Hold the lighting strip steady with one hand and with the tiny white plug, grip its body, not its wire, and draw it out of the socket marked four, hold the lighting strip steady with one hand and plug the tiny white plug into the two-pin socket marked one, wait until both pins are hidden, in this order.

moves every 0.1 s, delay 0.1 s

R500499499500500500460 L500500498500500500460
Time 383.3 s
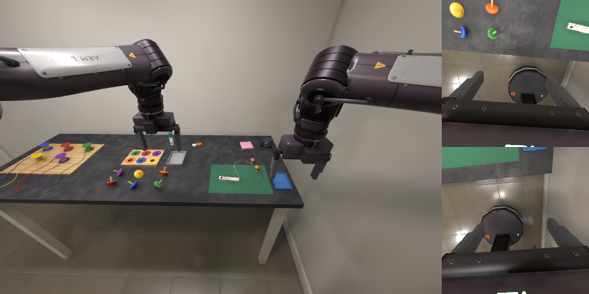C534 R552579333500600500600500497110e597506273 L448575362500600500600500497110e423505291

R497500502501500500460 L503501500500502498460
R493502506503500500460e494498503 L507502502501505495460e502500501
R488505514506500500500e490495504 L513506506501509491500e498503502
R482508521509499500460e488497509 L520510509502514487460e493510506
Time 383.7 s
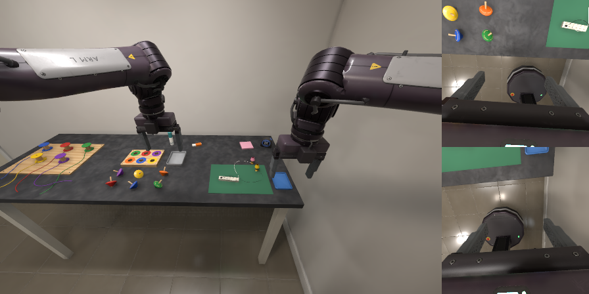C534 R550580335500600503600500497090e596506274 L450576363505600500600495492099e423505290

R475513529511499500460e486503516 L527516513504519483460e486521511
R470518535513499501460e485511523 L533521516506523480460
R468522538514499501460 L535526518508524479473
R467525539514499501460 L536529518510524479500
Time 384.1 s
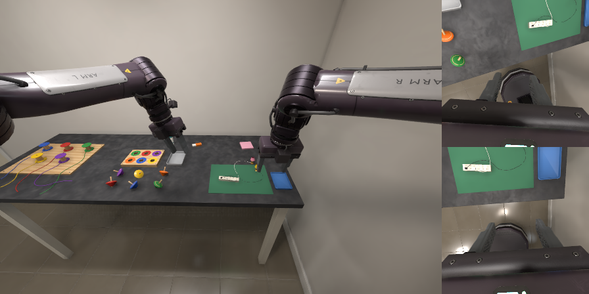C534 R539587349500598519600501499070e591507280 L463584370531595500588471462041e418513294

R468528538513499500500e478522530 L535531518513523480500
R469529536512499500460e480529531 L534532517515522481500
R471531534512500500467e478529528 L532534516516521483500
R472533533511499501500e474525524 L532536515517520484500
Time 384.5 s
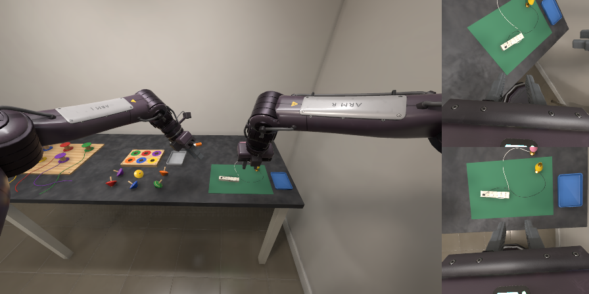C534 R525600366500593537600500500026e582515292 L479598378557582501558460429036e413527300

R474533530510499500500e475530523 L529537514518519486500
R476533528509499500500e480541523 L527537513519519487500
R480533524508499500500e482541519 L524535511519518489500
R484531521506499500500e483537514 L520533509519516491500
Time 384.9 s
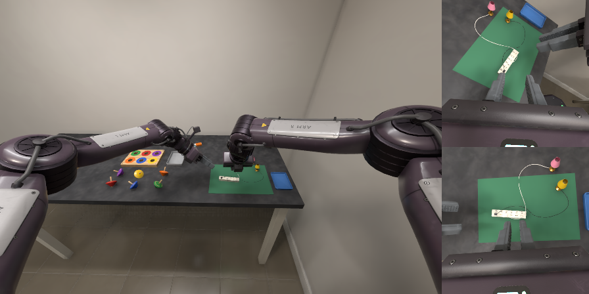C535 R514615379499587549600500501014e572529302 L491615384574568501526473407036e417543305

R487526516505499500500e486532510 L516528507517513494500
R491522510e486523507 L511523504515510496500
R494516506502500500500 L508515502511508497500
R496510503502500500500 L505510501508505499500
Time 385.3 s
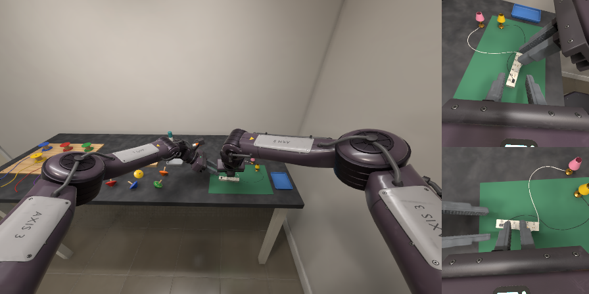C535 R508626386499585553600500502014e566541306 L497627387579561502506495400036e423555308

R499505501 L503505500505503500500
hold
hold
hold
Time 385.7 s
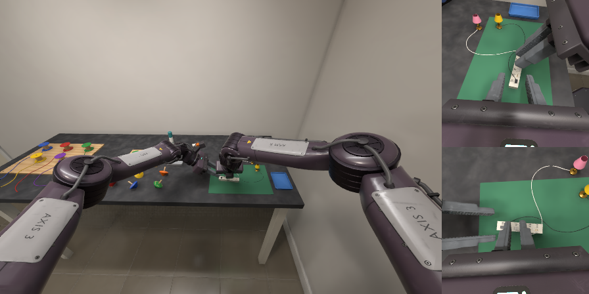C535 R508628387499584555600500502014e564543306 L498629388580560502502500400036e425558309

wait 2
R501499498 L500498497
L500498496
R501498498
hold
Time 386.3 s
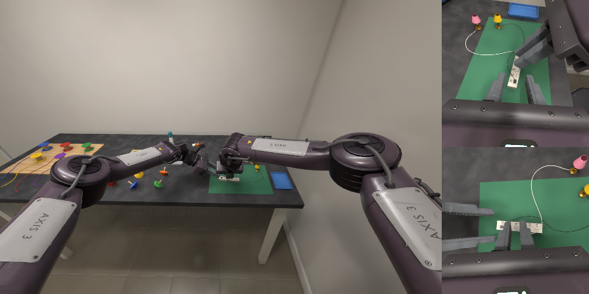C535 R508628387499584555600500502014e565543306 L498628387580560502502500400036e425557308

hold
R501502501 L503503499
R500504502 L506507500
R500506503 L507511500
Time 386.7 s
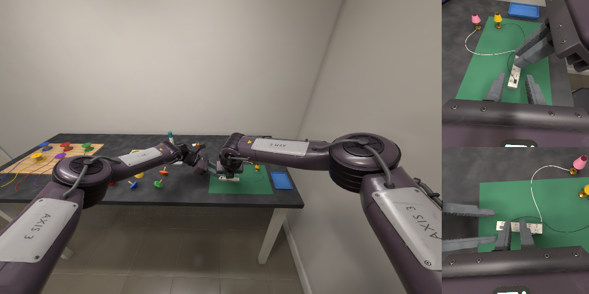C534 R508629387499584555600500502014e565543307 L498630388580560502502500400036e425558309

R500507503 L506512500
R500506503500501500500 L505513499500501500500
R500505501 L504513499
R501504500 L502510498
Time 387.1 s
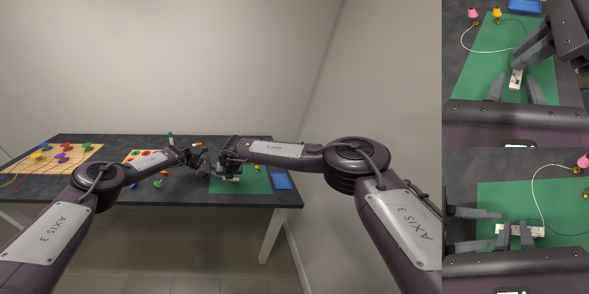C535 R508632389499584554600500501014e563546307 L501635388580560501501500400036e430563309

R501503499 L501505498
L500502497
L500500497
hold
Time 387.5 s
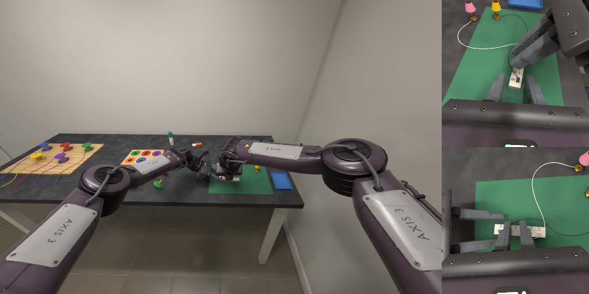C535 R508633389499584554600500501014e562547307 L501638388580560501501500400036e432566309

hold
L501499498500500500472
hold
hold
L499498498
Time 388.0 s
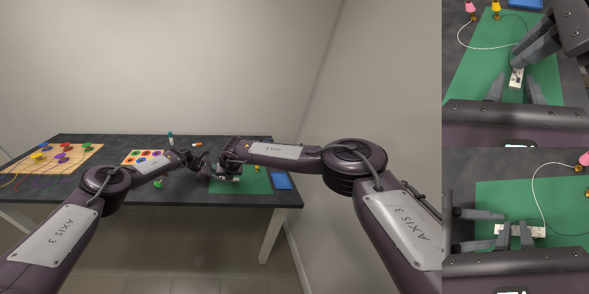C535 R508633389499584554600500501014e562547307 L501638388580560501501500400036e433566309

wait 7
L500500497
L500501497
L500502497
L499503497
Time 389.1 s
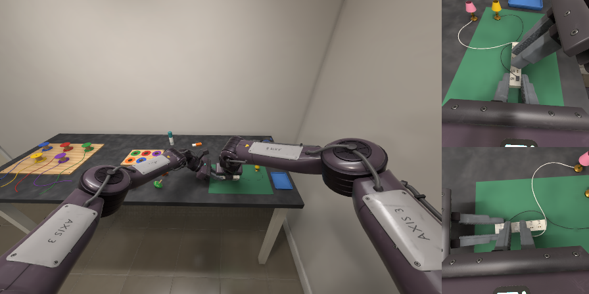C535 R508633389499584554600500501014e562547307 L501638389580560501501500400019e433566309

hold
hold
hold
R500500500 L500504497500500502500
R501502500 L500505497
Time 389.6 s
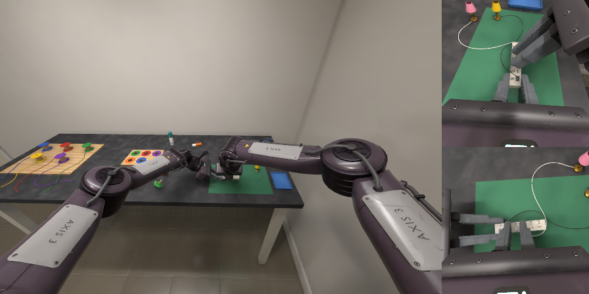C534 R508633389499584554600500501014e562547307 L501638389580560501501500400019e433566309

R501504500501499500500 L499506497499500503500
R501505501
R501504500 L499507497
R500504500
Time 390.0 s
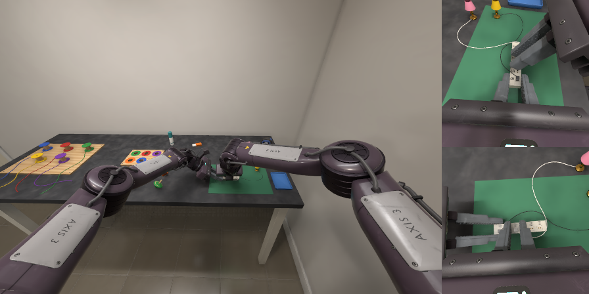C534 R508635390499583555600500502014e562548308 L501638389579561500501500400019e434566310

R500503500
R501502500
hold
R501500499
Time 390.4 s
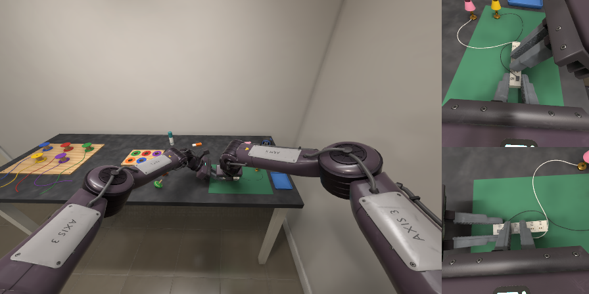C534 R508636390499583555600500502014e562549308 L501638389579561500501500400019e434566310

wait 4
R500499500
hold
R500500500
hold
hold
hold
R500500499500500500486
hold
hold
R500499500
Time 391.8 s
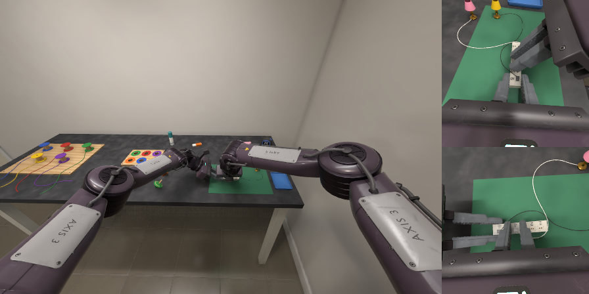C534 R508636390499583555600500502014e562549308 L501638389579561500501500400019e434566310

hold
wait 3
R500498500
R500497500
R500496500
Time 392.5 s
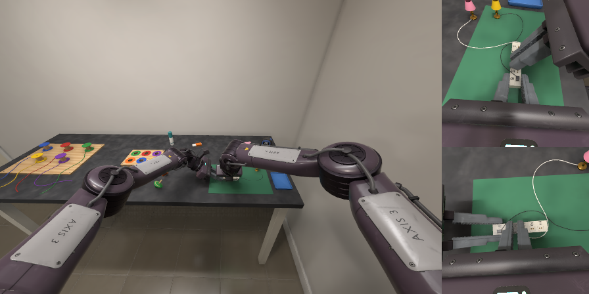C534 R508636390499584555600500502007e562549308 L501638389579561500501500400019e434566310

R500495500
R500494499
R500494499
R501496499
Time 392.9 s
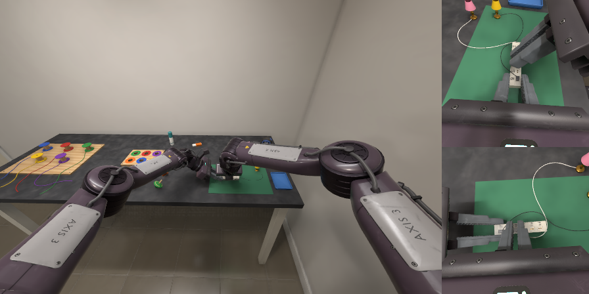C534 R508634390499583555600500502007e562548308 L501638389579561501501500400019e434566310

R501497499e497497500
hold
hold
hold
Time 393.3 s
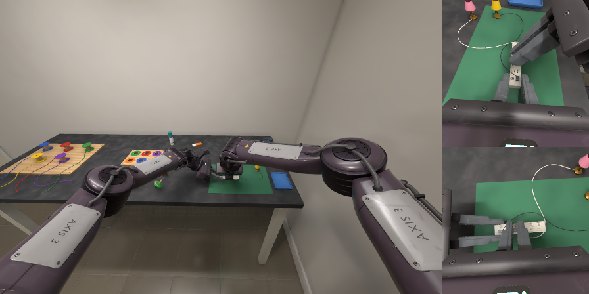C534 R508633390499583555600500502007e562547308 L501638389579561500501500400019e434566310

hold
hold
hold
R500501499
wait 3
R506498500
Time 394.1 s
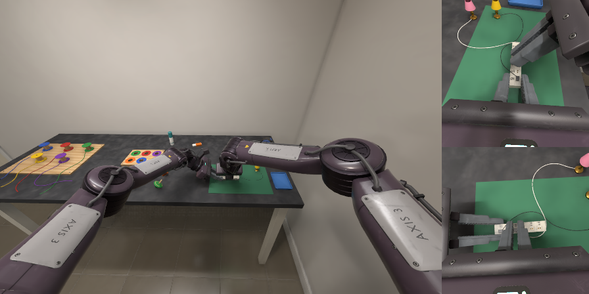C534 R508634390499583555600500502007e562547308 L501638389579561500501500400019e434566310

R512497500
R518498500
R522499501
R520501500
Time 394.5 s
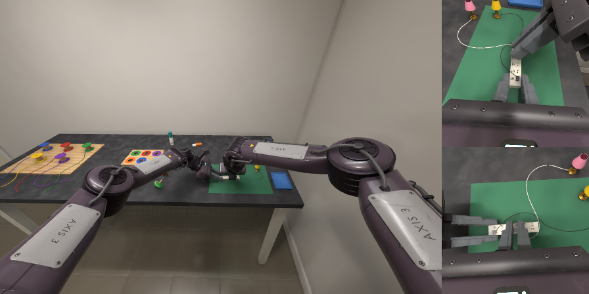C534 R512633390499583555600500502007e566546307 L501638389579561500501500400019e434566310

R515503500
R508503500
R504502500
hold
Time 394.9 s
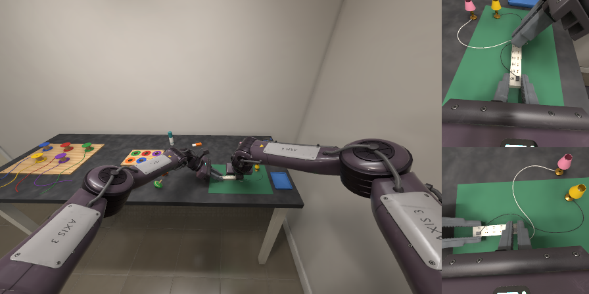C534 R519634391499583555600500502007e571546306 L501638389579561500501500400019e434566310

hold
hold
hold
R500500500
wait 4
R500500498
R500501498
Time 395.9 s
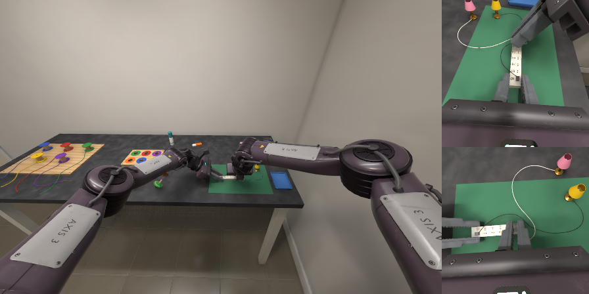C534 R519634391499583555600500502007e571547306 L501638389579561500501500400019e434566310

R500502499
R500503500
R500503500
R500503500
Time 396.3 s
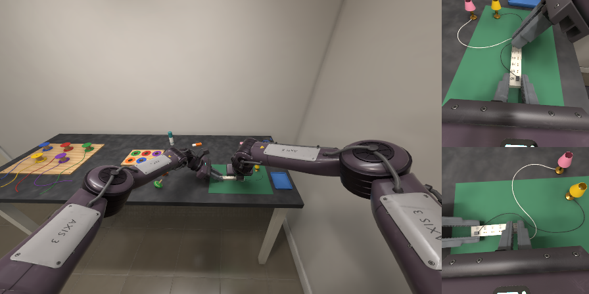C534 R519635391499583555600500502007e571547306 L501638389579561500501500400019e434566310

R500503499
R500504499e496501501
R500505499e495500501
R500504499e496502501
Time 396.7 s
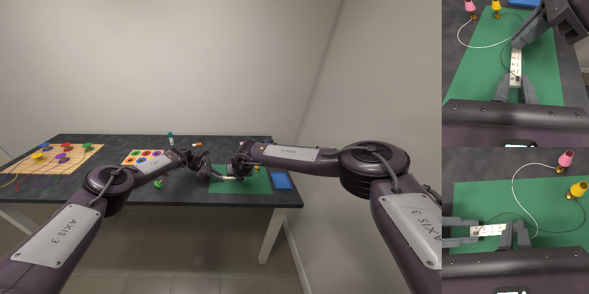C534 R519636391499583555600500502007e571547307 L501638389579561501501500400019e434566310

R500504499
hold
hold
R500502499
R500501499
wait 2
R500500499499500500514 L500505497
R500500499499500500507 L500503497
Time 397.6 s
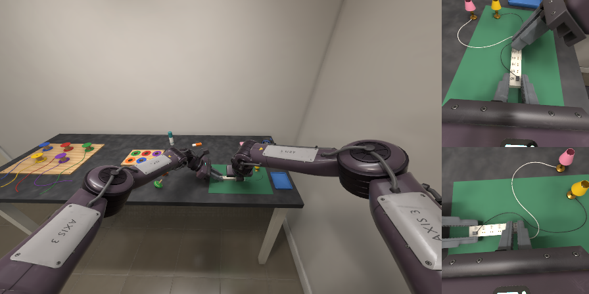C534 R519636391499583555600500502007e570547307 L501638389579561501501500400019e434566310

L500501497500500500500
L500499498
hold
hold
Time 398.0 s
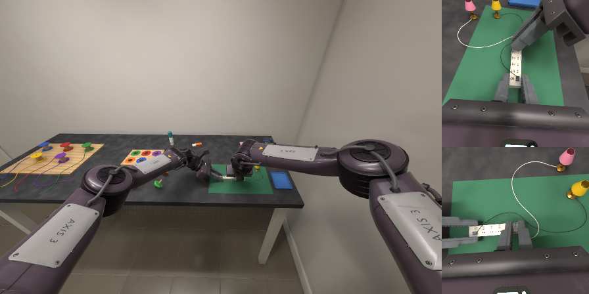C534 R519636390499584554600500502017e570547306 L501638389579561500501500400019e434566309

hold
hold
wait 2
L500499497
R501499498
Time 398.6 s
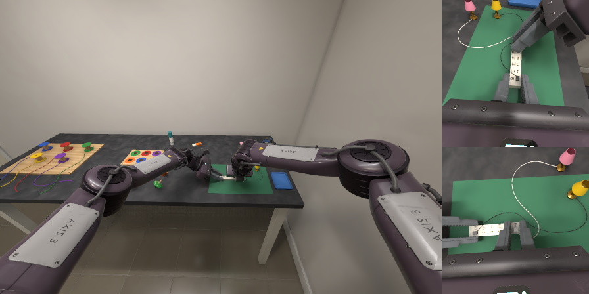C535 R519636390499584554600500502014e571547306 L501638389579561500501500400019e434566309

hold
L500499497
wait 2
R500498499 L500499497501500500517
R500496499
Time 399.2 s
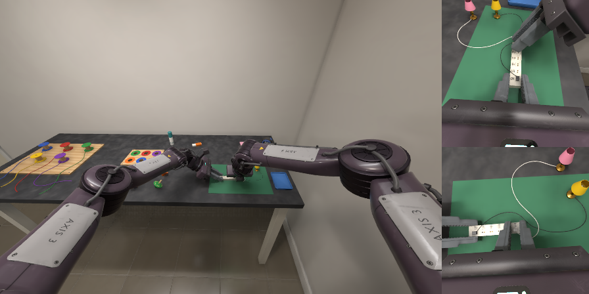C535 R519636390499584554600500502014e571547306 L501638388579561500501500400019e433565309

R500493498 L500499497500500500500
R500490498
R501487498
R501485497 L500499498
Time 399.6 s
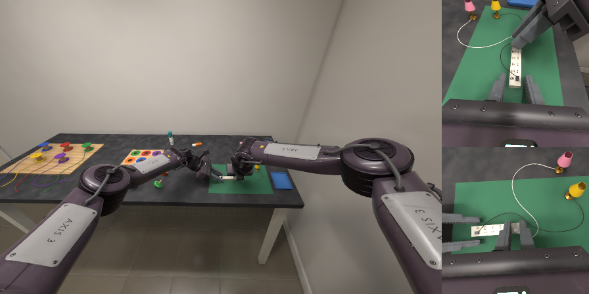C535 R519634390499584555600500502014e571545305 L501638388579561501501500400036e432565309

R500483495 L499497498
R500482494 L498493498
R500480494 L497488498
R500480494e500489498 L496484497
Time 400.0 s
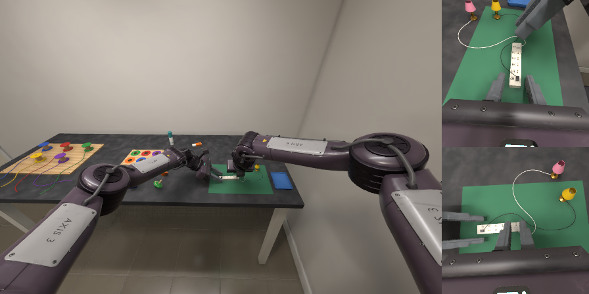C535 R519627388499584555600500502014e573542305 L500637388579561501501500400036e432564309

R500481493 L493479498
R501482493 L492476498
R501486494 L491474498
R501491496 L491474498
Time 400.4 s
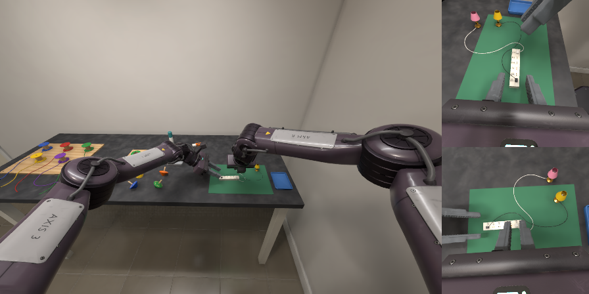C535 R519619386499584555600500502014e575537303 L498629388579561501501500400036e427558309

L493478498
L495485498
R500499499 L498492498
hold
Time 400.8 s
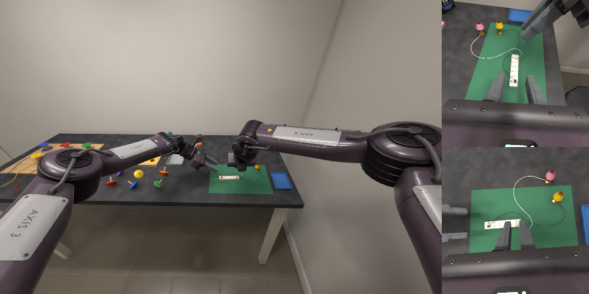C535 R519616385499584554600500502014e576536303 L495620388579561501501500400036e423552308

hold
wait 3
L500499499
hold
hold
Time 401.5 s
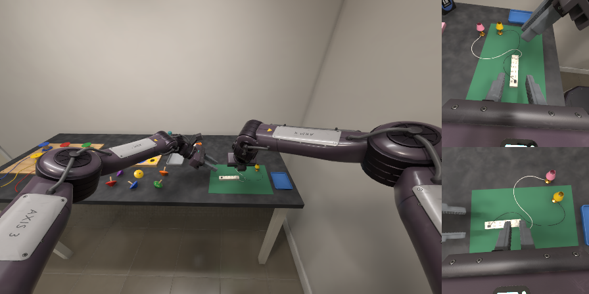C535 R519616385499584554600500502014e576536303 L494620388579561501501500400036e422552308

hold
hold
hold
hold
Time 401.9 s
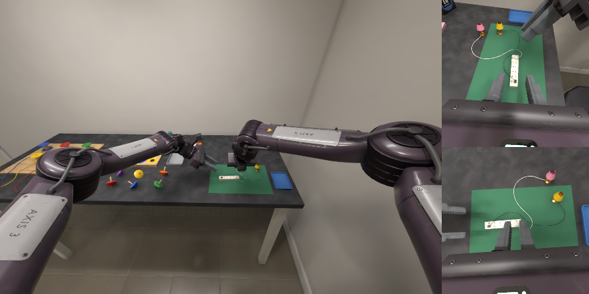C535 R519616385499584554600500502014e576536303 L494620388579561501501500400036e423552308

hold
hold
hold
hold
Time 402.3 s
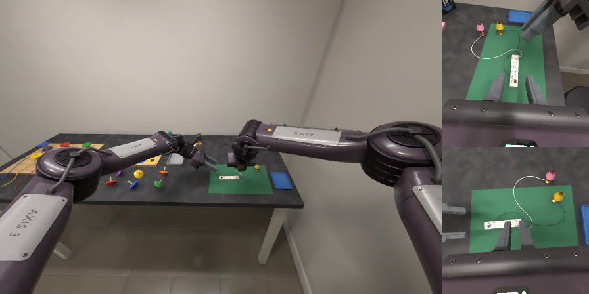C535 R519616385499584554600500502014e576536303 L494620388579561501501500400036e423552308

hold
hold
hold
hold
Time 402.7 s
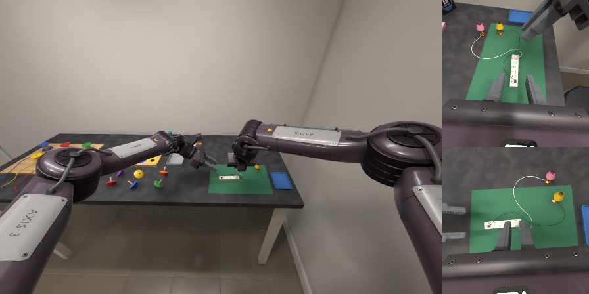C535 R519616385499584554600500502014e576536303 L494620388579561501501500400036e423552308

hold
hold
hold
hold
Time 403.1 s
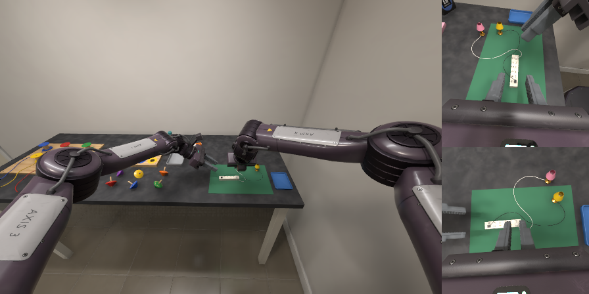C535 R519616385499584554600500502014e576536303 L494620388579561501501500400036e423552308

done
